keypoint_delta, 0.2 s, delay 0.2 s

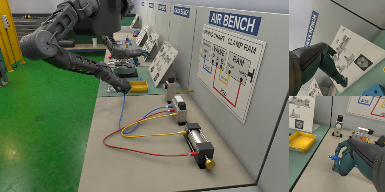R -122 515 1099, 1 92 39, 100 -1 -2, 2, tips 19 34 106, 25 57 109, 6 45 63, -11 44 56. L -8 423 1473, 47 71 52, -82 57 -4, 96, tips 15 12 123, 21 -106 124, 4 -106 125, -13 -107 122. Base. Camera 1445, 0 44 90, 100 -1 0

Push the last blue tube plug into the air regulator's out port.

R522506511535497505524496495t502510495i497487491m500500500r500500500 L500500500 B500500500
